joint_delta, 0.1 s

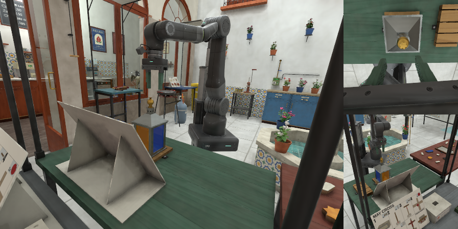R joints 54 17 78 0 85 162, 266 -389 1124, 0 0 -100, -58 -82 0, 54. Torso joints 422. Camera 997 -379 1192, -96 10 -26, 9 99 4

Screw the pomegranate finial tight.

R499457511500533502536
